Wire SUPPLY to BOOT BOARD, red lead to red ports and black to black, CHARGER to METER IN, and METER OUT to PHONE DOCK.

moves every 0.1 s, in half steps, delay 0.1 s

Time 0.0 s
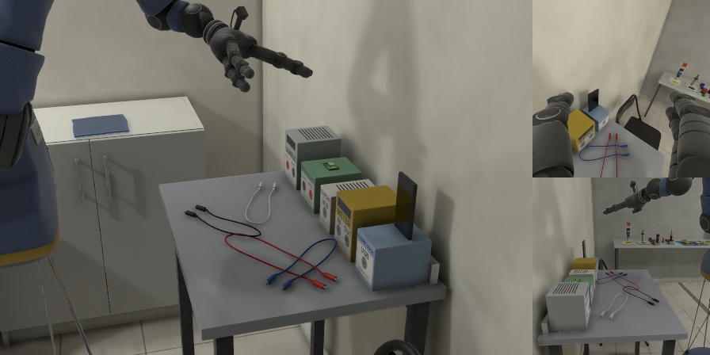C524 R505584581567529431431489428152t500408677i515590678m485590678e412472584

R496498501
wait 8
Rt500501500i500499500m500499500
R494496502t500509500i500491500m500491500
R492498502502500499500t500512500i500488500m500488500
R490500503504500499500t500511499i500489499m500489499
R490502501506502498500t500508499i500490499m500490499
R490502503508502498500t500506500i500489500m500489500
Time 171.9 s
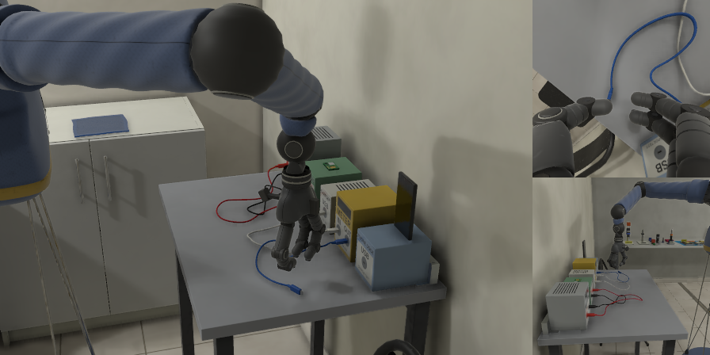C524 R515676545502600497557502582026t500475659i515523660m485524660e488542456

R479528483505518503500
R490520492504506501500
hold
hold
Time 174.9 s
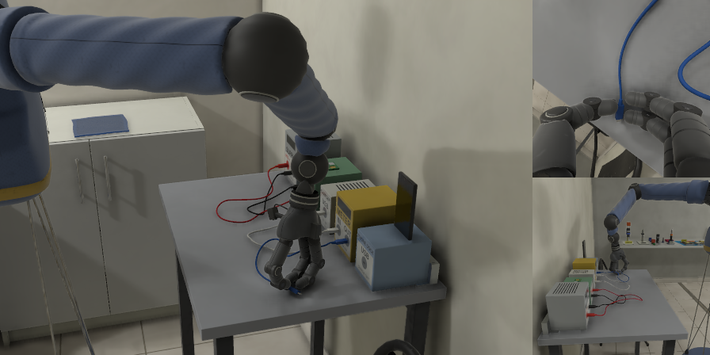C524 R513688541486597481569523569009t500483660i515515660m485515660e497547470

R493500498513498486500
R494500500513500486500t500501500
R496502501513500486500
R498502501513500488500t500501499
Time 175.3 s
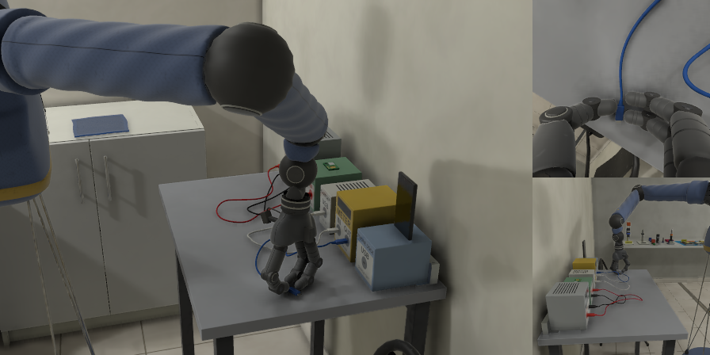C524 R512689541495599490570510571010t500483660i515515660m485515660e491549459

R498500501512500490500e470518452
R498500501507500494500
hold
hold
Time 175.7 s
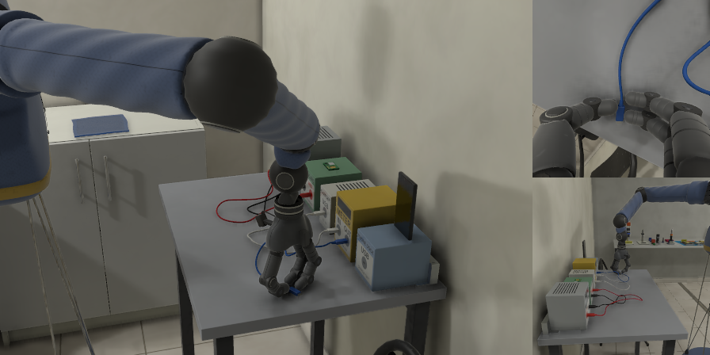C524 R512690541502600497570500572009t500483659i515515660m485515660e486551451

Ri500496500m500496500
Ri500495500m500495500
Rm500501500
Ri500495500m500501500
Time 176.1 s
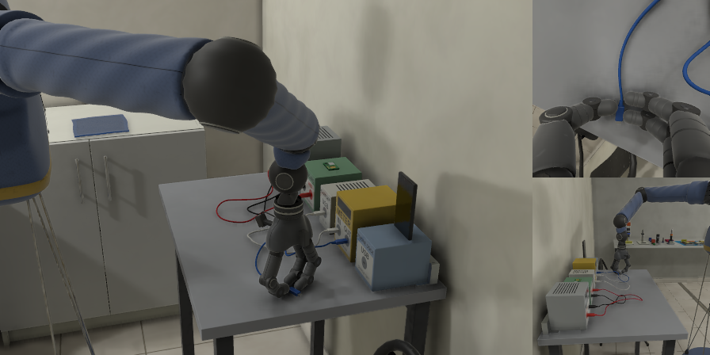C524 R513690541503600497570500572007t500483659i515512660m485513660e486551451

Rt500504498i500499499m500496498
Rt500511494i500494496m500489495
Rt500517490i500489493m500485493
Rt500518489i500487492m500484492
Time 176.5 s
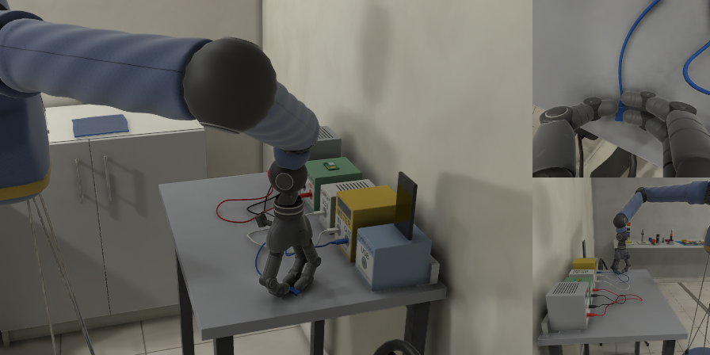C524 R512690541503600497570500572004t500485658i515509659m485513660e486551451

Ri500487492m500483491
Rt500518488i500487492
Rm500482491
hold
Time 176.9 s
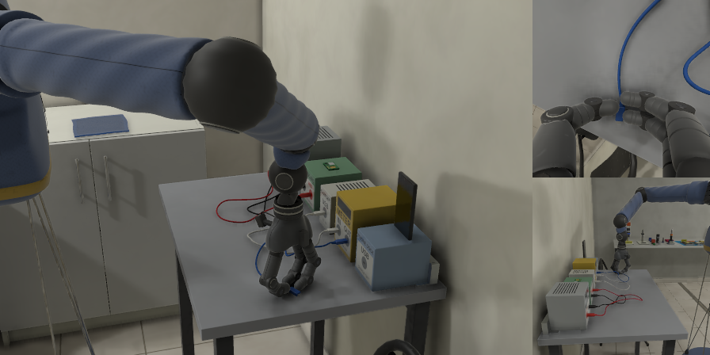C524 R512690541503600497570500571003t500485659i515508659m485513660e486551451

Rt500519488
hold
R499490502
R499480502
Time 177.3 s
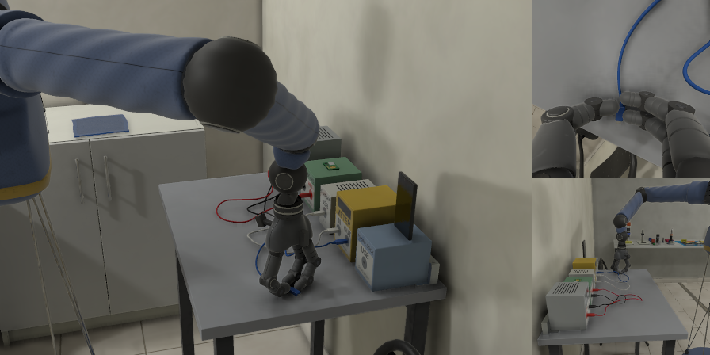C524 R512690541503600497570500571002t500485659i515507659m485513660e486551451

R499468502
R501456502500498500500
R509444504500490500500
R520436505500478500500t500519487i500486491m500480489
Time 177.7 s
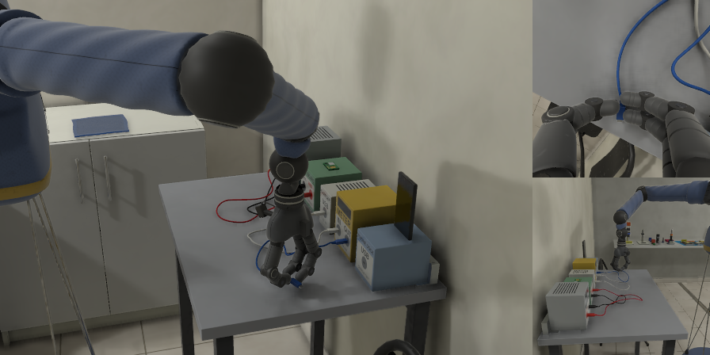C524 R513683541503600498569500572002t500486659i515507659m485514661e485549450

R526448505499460498500
R531464508498446499500e505478509
R533480507498440499500e509480516
R534488511498440499500
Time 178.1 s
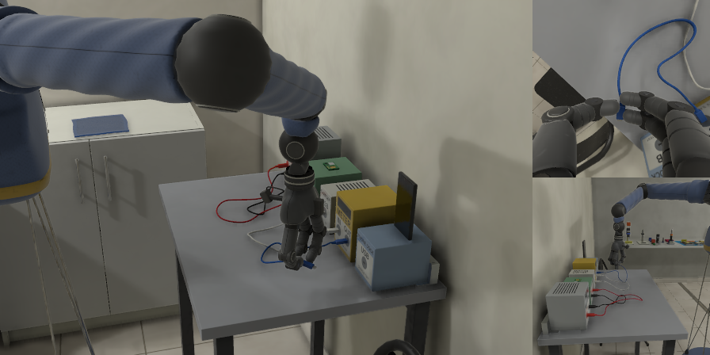C524 R519673542504600498543500590002t500486659i515507659m485514661e484544450

R536496509497440497500
R538500510497438497500
R544506511497440497500e515496523
R549510513497442497500e515498523
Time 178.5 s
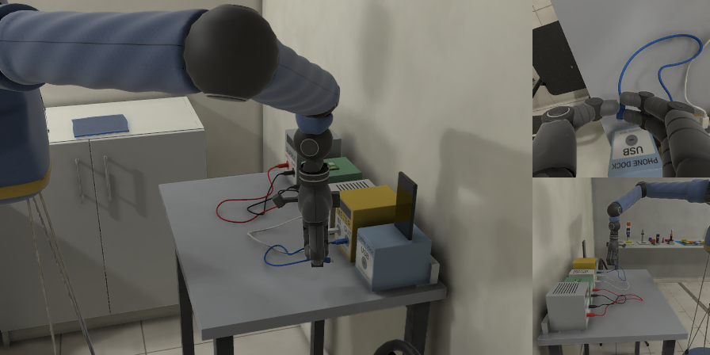C524 R528673544506600498499502600002t500486659i515507659m485514662e487542453

R556516516498456499500e516522519
R556522514498470499500e519540522
R545518512
R529512508499496498500
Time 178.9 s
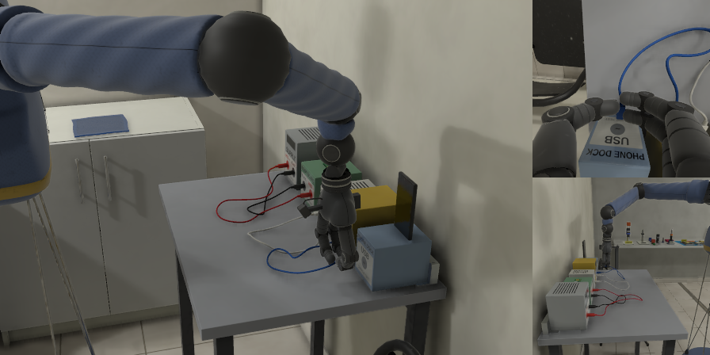C524 R540678547507600499470503595002t500486659i515507659m485514662e491545459

R514504505
hold
hold
hold
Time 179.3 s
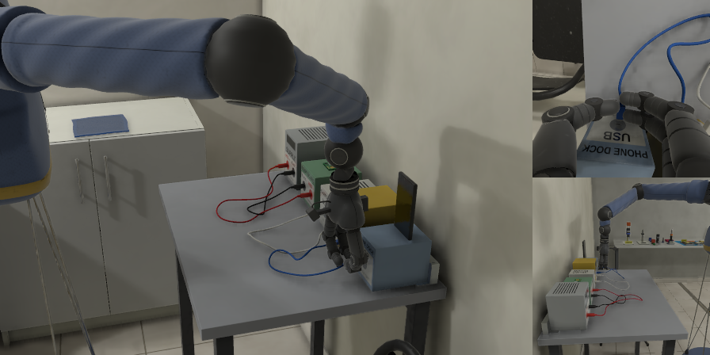C524 R543679547508600499470504595002t500486659i515507659m485514662e492546461

hold
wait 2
R498496501504498493500
R499496498509498487500
R499496496510500485500
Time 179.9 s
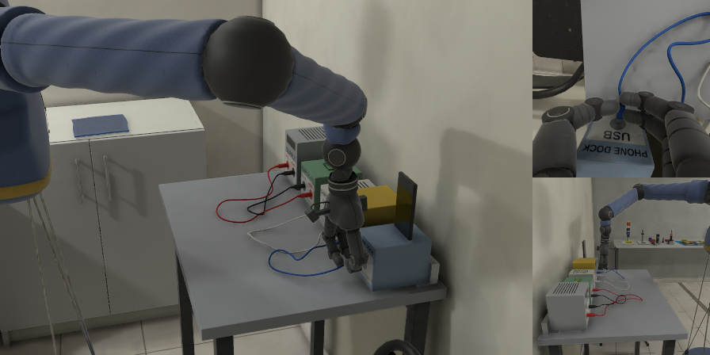C524 R543679547511599501469503595002t500486659i515507659m485514662e491546460

R501496498508500485500
R503498503
R505498505
R505498505
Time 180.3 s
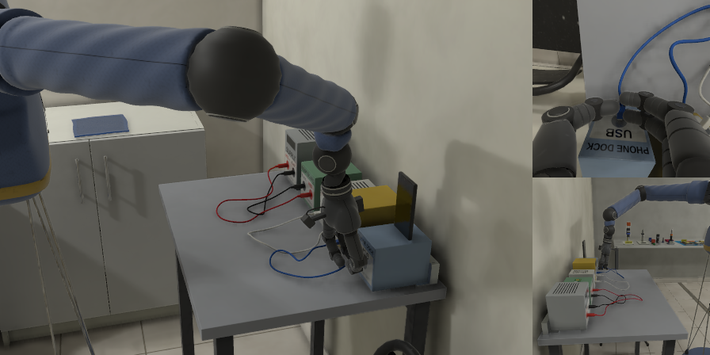C524 R544679547518598505469501595001t500486659i515506659m485514662e488548453

R505500503
R507500502
R507500502
hold
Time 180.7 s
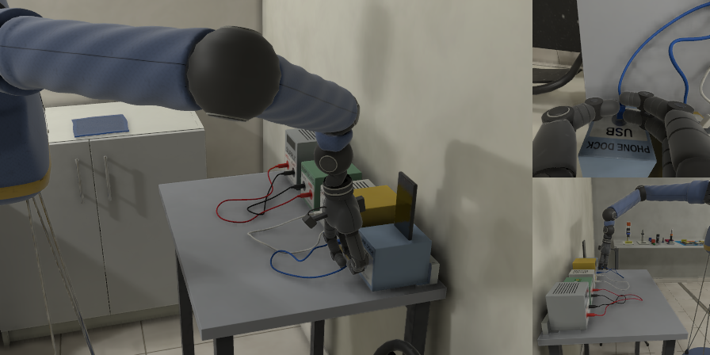C524 R545679547518598505469501595001t500486659i515506659m485514661e488548454

R505498503
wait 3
R503500503512502499500
R503500503524504497500
R504498501520504499500
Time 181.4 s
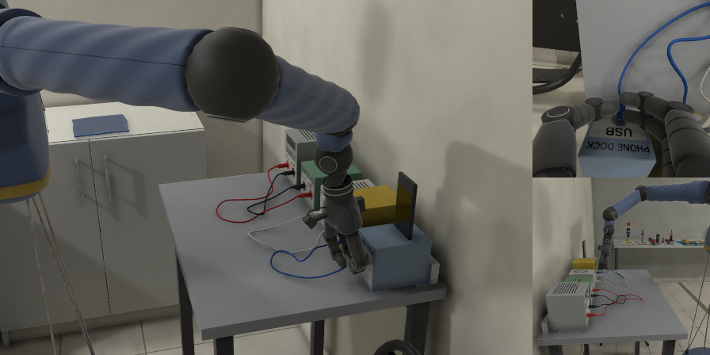C524 R545679547519598508470498595001t500486659i515506659m485514661e486549451

R505496503
hold
R502498506
R501498504
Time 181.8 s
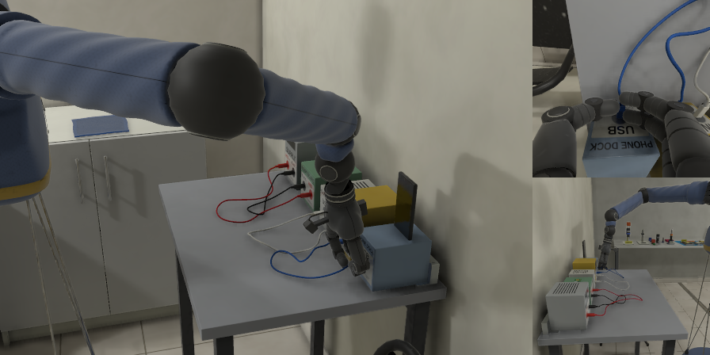C524 R546679548520597516471490595001t500486659i515506659m485513662e482551446

hold
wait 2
R503498503
R505498505e507498509
R507498504e507494510
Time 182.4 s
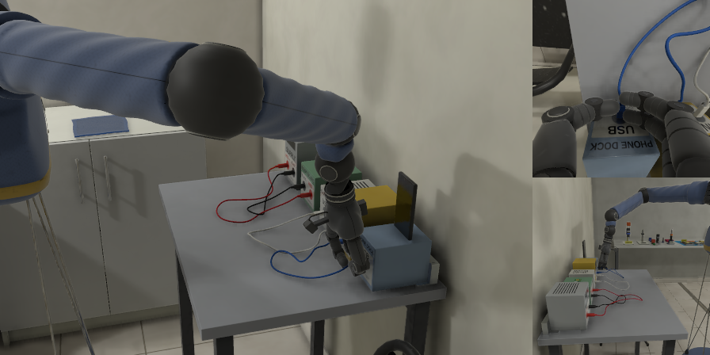C524 R546679548520597517471490595001t500486659i515506659m485514662e482552446

R510498506e507496509
Re503506503
R512498505
hold
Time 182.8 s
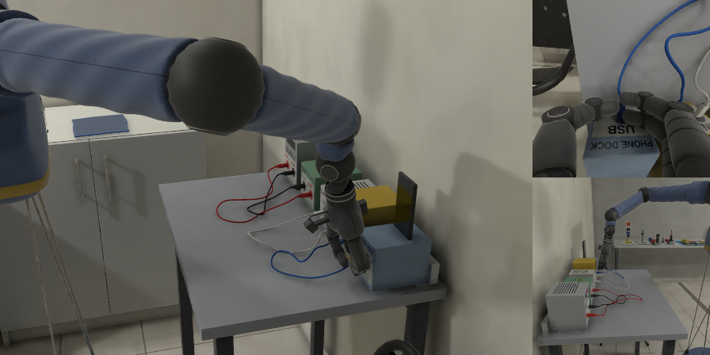C524 R546679548520597516471490595001t500486659i515506659m485514662e483550446

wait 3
R508498506t500517489i500490493m500482490
R505498505t500507494i500500497m500492494
R504498505t500495500i500511501m500504498
R501498504t500491501i500515501m500508498
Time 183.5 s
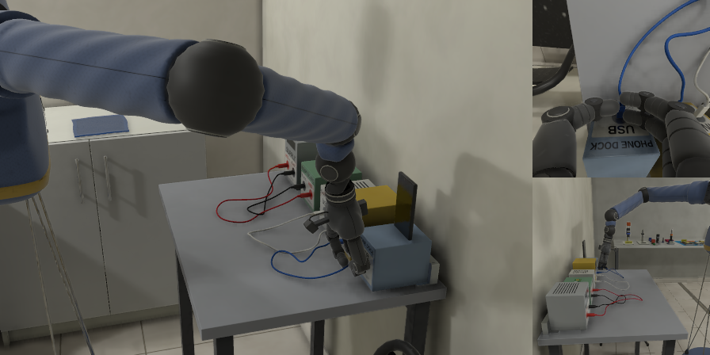C524 R546679548520597517471490595003t500486658i515508659m485514661e483551446

R499496502t500490502i500516502m500509500
R497494503t500494501i500514503
Rt500498499i500506501m500502500
Rt500500499i500500501
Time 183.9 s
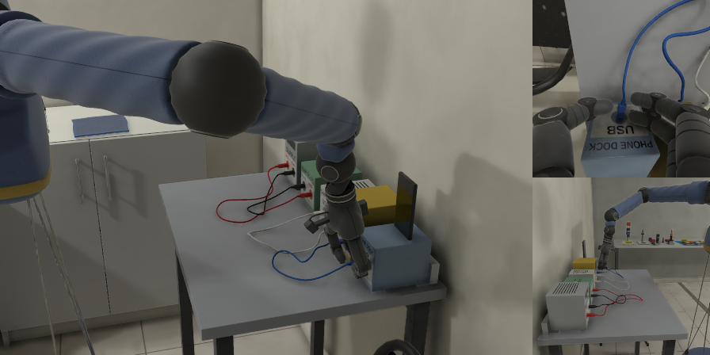C524 R546679548520597517471490595024t500477659i515524660m485522660e483551446

Ri500498500
Ri500498500
Rt500505500i500496499m500496500
R496496501i500495499m500495500
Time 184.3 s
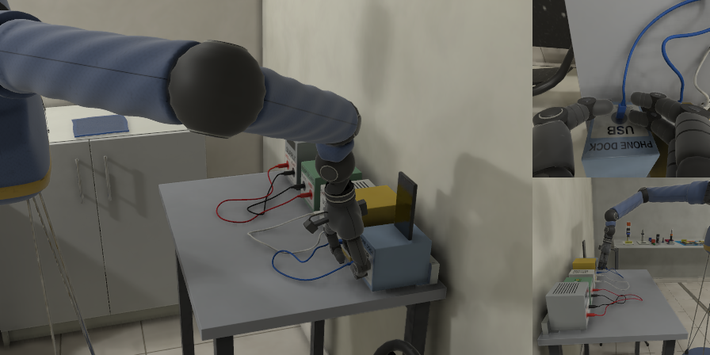C524 R546679548520597517471489595023t500477658i515522660m485522660e482551446

Ri500495500
Rt500503500i500495500m500495500
Rt500503500i500495500m500495500
Rt500503500i500495500m500495500
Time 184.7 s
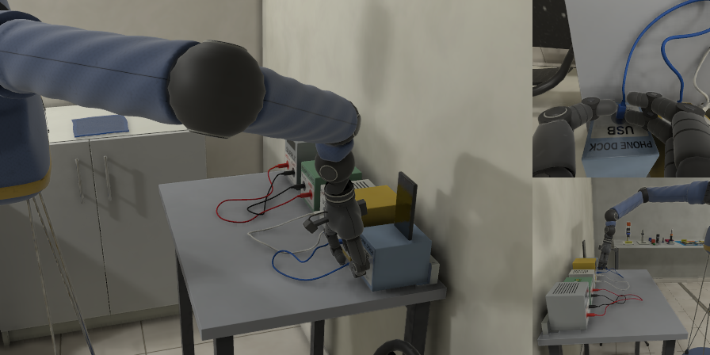C524 R546679548520597517471489595012t500482659i515516660m485516660e482551446

Rt500503500i500495500m500495500
Rt500504500i500495500m500495500
Rt500499500i500495500m500501500
Rt500500499i500498500m500499499
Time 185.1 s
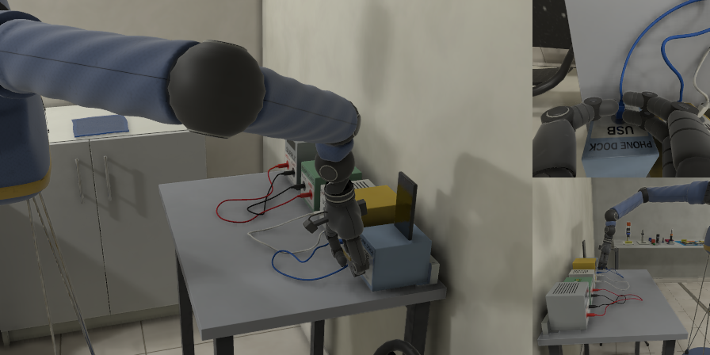C524 R546679548520597517471489595005t500485659i515510660m485513661e482551446

Rt500507496i500496497m500493496
Rt500515491i500491494m500487493
R498498501499498498500t500519488i500487491m500483490
R501498498499488498500i500487492
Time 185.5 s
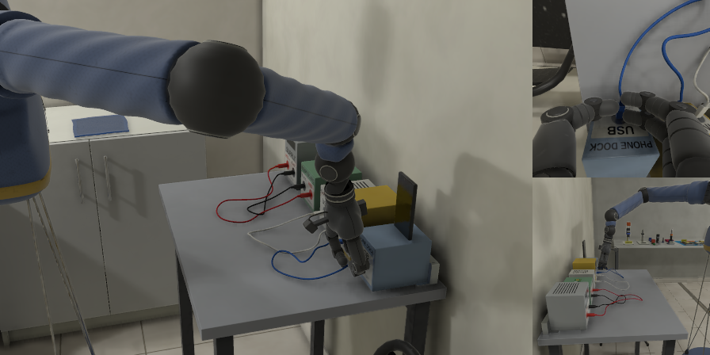C524 R546679548520597517471490595003t500485659i515508659m485513661e482551446

R506498498501482498500m500482490
R508498500501486498500t500519488
R509498504m500481490
R510498506i500487492
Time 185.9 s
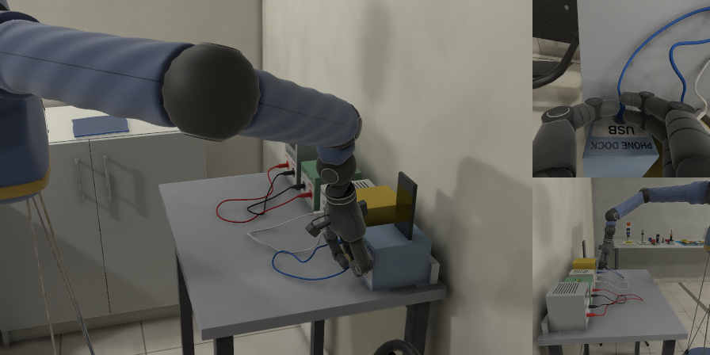C524 R546679547519596519462490592002t500486659i515507659m485514661e481551444

hold
R512498505
hold
hold
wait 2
